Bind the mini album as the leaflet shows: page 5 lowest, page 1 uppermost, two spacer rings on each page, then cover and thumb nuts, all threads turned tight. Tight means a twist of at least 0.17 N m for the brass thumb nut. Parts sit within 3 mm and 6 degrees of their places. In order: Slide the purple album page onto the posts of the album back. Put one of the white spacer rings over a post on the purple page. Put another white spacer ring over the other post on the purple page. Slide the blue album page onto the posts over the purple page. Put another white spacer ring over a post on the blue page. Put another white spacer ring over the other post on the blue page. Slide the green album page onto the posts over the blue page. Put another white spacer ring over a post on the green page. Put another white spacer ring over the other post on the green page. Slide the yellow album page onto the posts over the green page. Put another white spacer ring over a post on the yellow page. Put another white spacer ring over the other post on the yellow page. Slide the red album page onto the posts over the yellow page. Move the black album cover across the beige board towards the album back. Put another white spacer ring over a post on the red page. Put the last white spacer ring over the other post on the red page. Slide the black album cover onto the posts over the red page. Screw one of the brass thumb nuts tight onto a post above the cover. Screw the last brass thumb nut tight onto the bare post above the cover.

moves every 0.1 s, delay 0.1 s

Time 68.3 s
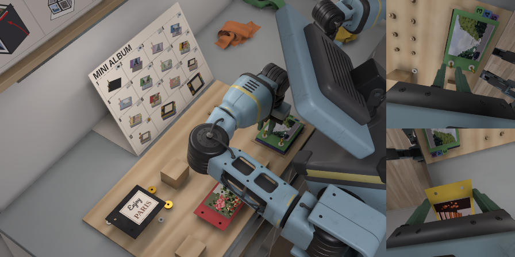C549 R590768540500600500418500557099e663724567 L551786498500600500583500445023e505732437

R479504473e469485504 L461487479500485500500e476492469
R476505470e464483502 L451494473500481499500e474495458
R476505469 L447498470500479499500e474499454
R476506469 L445500470500479500500e477500452
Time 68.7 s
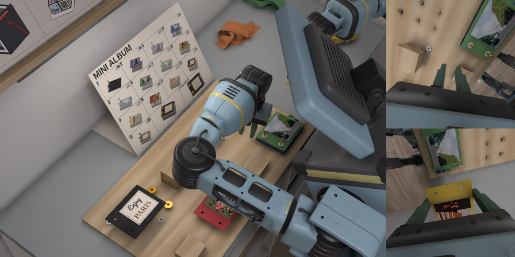C549 R581770528500600500418500557099e650719568 L534781488501600501594500466023e497728424

R475506469500501501500 L445500470500479500500
R475506468 L445500470499478500500
R476507469 L445500470499478500500
R477509471 L446500470500478501500
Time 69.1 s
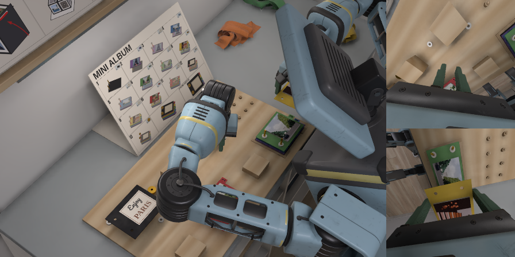C549 R571772513500600500418500558099e630714567 L509781474501600500600499499023e489729403

R479510474e463495489 L446500470500479501500e495500461
R484511480 L445501470500479500500e497499464
R489510485 L445500470500478500500e499500467
R493510491500500500500 L446499470500478501500
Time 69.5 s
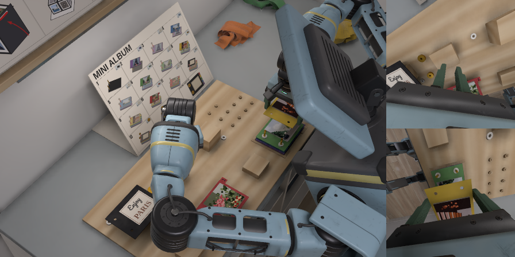C549 R563777503500600500418500558099e614712562 L485781460501600501595499532023e487730385

R496508495 L446500470499479501500
R499506498 L446502470499479500500
L445500470500479500500
R500501500 L445499470500478501500e501500490
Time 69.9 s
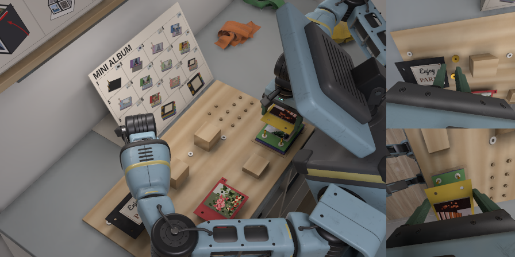C549 R562780501500600500418500558099e610713560 L462781446501600500579499561023e487731375

L447500471500479501500e500498497
R500501500 L451501473500481501500e500498501
L458502477500484501500
R500502500 L471504485500489501500
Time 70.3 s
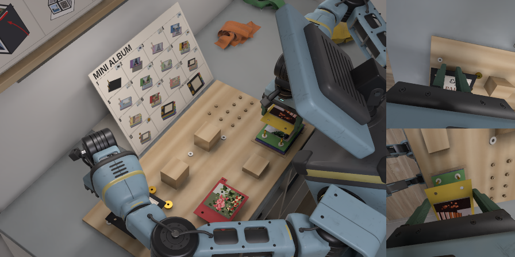C549 R562780501500600500418500558099e610713560 L439781433501600500557499582023e487731373

L483505492500493501500
L492504497
R500500500 L497504499500499500500
hold
